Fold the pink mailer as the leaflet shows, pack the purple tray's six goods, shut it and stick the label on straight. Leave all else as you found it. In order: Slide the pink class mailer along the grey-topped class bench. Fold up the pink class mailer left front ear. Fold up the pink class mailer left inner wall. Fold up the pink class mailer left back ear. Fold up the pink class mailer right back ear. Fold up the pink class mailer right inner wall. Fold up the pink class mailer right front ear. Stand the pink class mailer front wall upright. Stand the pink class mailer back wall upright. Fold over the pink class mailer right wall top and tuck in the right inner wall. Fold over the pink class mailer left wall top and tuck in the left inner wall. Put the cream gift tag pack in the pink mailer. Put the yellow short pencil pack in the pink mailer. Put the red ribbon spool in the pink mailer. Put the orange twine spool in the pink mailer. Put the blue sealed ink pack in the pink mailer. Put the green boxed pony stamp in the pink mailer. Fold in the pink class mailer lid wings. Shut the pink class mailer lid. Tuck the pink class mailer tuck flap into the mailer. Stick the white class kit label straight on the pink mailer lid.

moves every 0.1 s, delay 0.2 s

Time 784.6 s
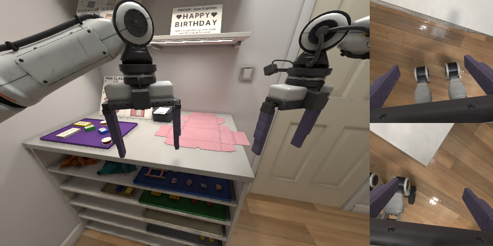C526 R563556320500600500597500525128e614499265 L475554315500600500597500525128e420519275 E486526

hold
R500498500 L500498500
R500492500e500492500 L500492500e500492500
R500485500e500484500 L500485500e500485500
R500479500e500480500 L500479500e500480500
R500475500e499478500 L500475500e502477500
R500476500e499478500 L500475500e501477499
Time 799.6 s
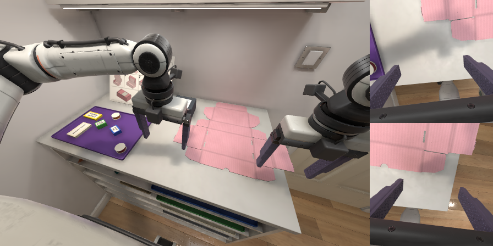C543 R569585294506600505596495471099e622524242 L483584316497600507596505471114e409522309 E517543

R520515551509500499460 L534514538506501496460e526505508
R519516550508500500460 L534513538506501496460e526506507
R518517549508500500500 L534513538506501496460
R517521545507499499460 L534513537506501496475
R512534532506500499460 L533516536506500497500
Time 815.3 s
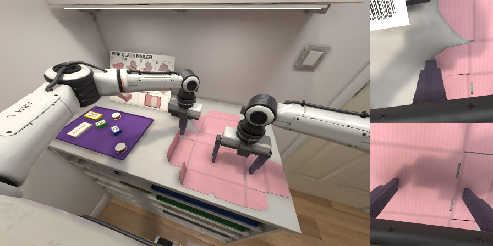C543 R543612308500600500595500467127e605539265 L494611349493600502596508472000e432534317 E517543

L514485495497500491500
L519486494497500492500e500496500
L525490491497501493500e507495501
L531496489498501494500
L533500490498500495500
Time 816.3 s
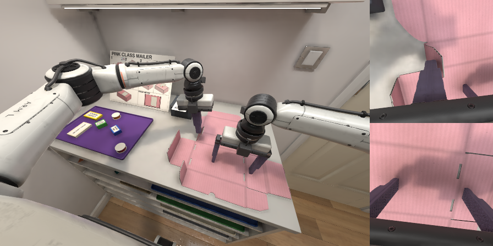C543 R543612308500600500595500467127e605539266 L515603343517598494594482472000e434534317 E517543

L505512499
L499503498
L490494486499500498500
L482488471499500497500e466493498
L480486464499500498500e467490496
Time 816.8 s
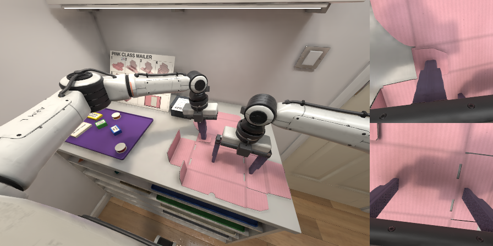C543 R543612308500600500595500467127e605539266 L520610341520598495594479472000e436539318 E517543

L483488464
L490493478499500500500
L497498493
hold
hold
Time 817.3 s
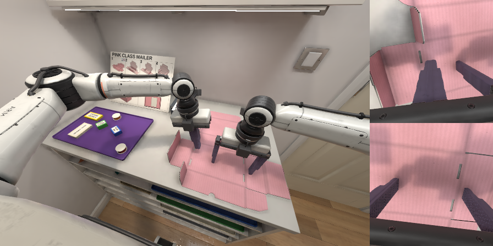C543 R543613308500600500595500467127e605540266 L511605325523597494593476472000e422536316 E517543

hold
hold
hold
R505493501500500500460 L500501501500500500540
R512481503500500499460 L500501500500500501540
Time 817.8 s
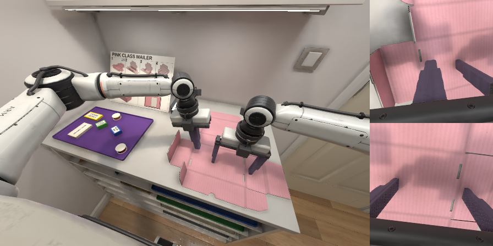C543 R543613308500600500595500467127e605540266 L511605325523597493593476472000e422536316 E517543

R523481508499499498460 L501500497501500504540
R532490511499499497500 L503499493502501507540
R537496513499500497500 L504500492503501508540
R538497513499500496460 L504501492503501509540
R537497513499499496460 L503501492503501509540
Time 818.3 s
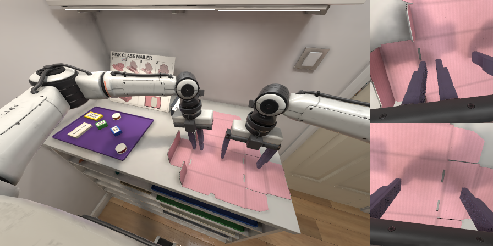C543 R552607311503600499595497468107e608536263 L512605323518598495594482471029e426535316 E517543

R537497513499499496460e504492495 L503503492503501509540
R537497513499500496460e503494497 L502512494502500507540e519496500
R535498512499500496460e503498497 L502519496501500504500e513500500
R528509510500499496460 L501521498
R519519507500499497460 L499520499
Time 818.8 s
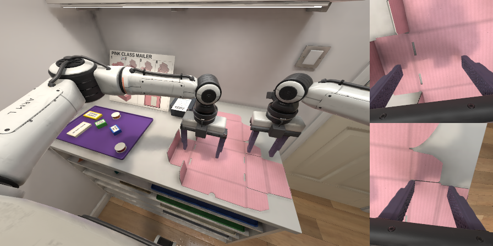C543 R573603318509600496595490469054e610533260 L513606319501600499595499470127e438530317 E517543

R509514504500500498460 L500511500
R502505502500500499475 L500508501500500500500
R500501502500500500500
R500501501
hold
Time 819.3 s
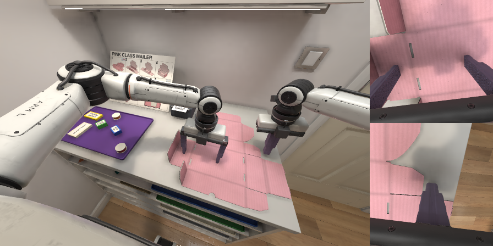C543 R582609322513599496594486470000e611535260 L514612319500600500595500469128e440533318 E517543

hold
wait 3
R501501502
hold
hold
hold
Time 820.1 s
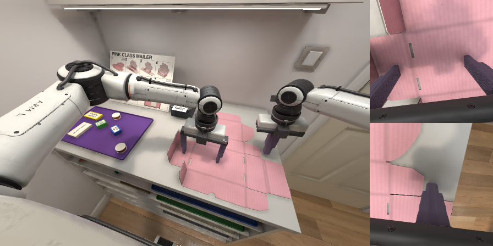C543 R582609322513599496594486470000e611535260 L514612319500600500595500470128e440533318 E517543

R499508502
R498514502
R497511502
R496503503
R494502503
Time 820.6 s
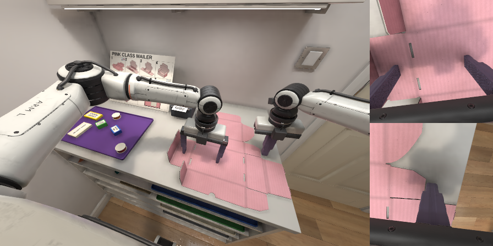C543 R581612322513599496594486470000e610537261 L514612319500600500595500470128e440533318 E517543

R494501503
R495499503501500504500
R495496503502500507500
R495493502503500509500
R494491502503500510500
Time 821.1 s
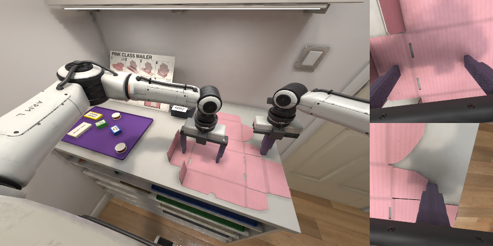C543 R580612323511599496595488470000e609537261 L514612319500600500595500470128e439533318 E517543

R492488503503500510500
R490486503503500509500
R486485504503499509500
R482487506503499508500
R475491508502500507500e496496504
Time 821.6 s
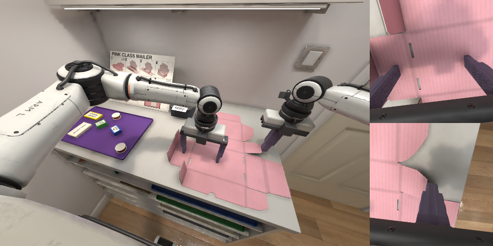C543 R579606324497600501595503469000e614537256 L514612319500600500595500470128e439533318 E517543

R468496510502500507500
R463503512501499506500 L501508500
R468503512501500505500
R472509510502500505500
R478517508502500505500
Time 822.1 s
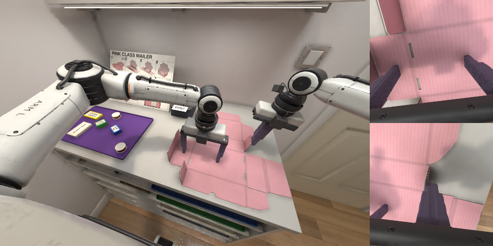C543 R564601328485599504594515470000e612536259 L514611319500600500595500470128e440533318 E517543

R485521506
R491519505
R496512502
R499503498
R500494479501500502500e515494486
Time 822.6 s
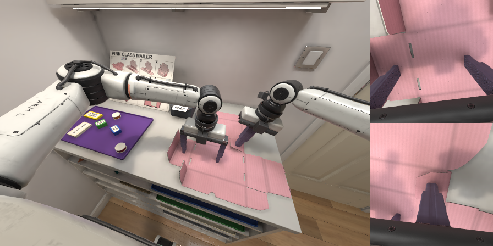C543 R555609331480598506593521470000e608541263 L514611319500600500595500470128e440533318 E517543

R504488461
R518489456499500497500
R532493459496500492500
R542497463495500489500
R546499467495500487500
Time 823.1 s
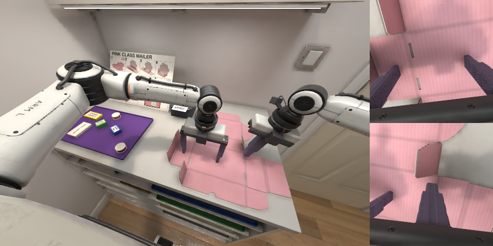C543 R560605315483598507594518470000e617539253 L514611319500600500595500470128e439533318 E517543

R548500470494500487500e511491480
R549501472494500487500e510492480
R544508475495500488500e509497481
R535515480496500490500
R520511490
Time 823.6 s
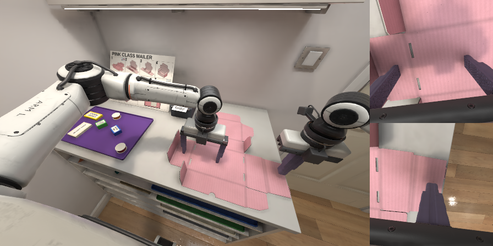C543 R585605298506600499595494469000e625535240 L514612319500600500595500470128e440533318 E517543

R506504497
R501500500499500499500
hold
hold
R499501502 L498507501500501500500
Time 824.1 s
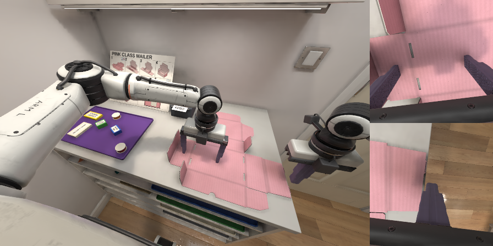C543 R592609293513599496594486470000e627536235 L514612319500600500595500470128e440533318 E517543

R497501502 L495506502
R496501502 L491506503500502500500
R496500501 L489506504
R497500501
R497500501 L496506501500501500500
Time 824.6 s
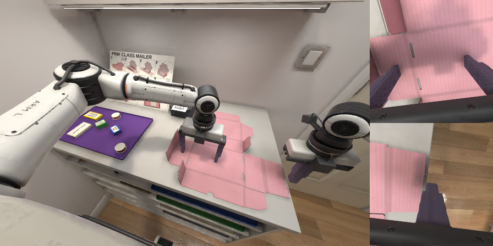C543 R591609294513599496594486470000e626536236 L512612319500600500595500469127e438533317 E517543

L498506500
R499501501 L500506500
hold
hold
hold
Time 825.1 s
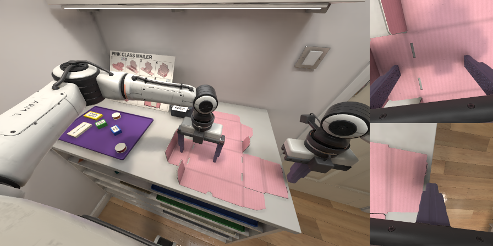C543 R590609294513599496594486470000e626536237 L511612319500600500595500468127e437533317 E517543

R500507501 L500507500
R499513501 L500508500
R497511502
R495504503
R493502503
R493502503500500501500
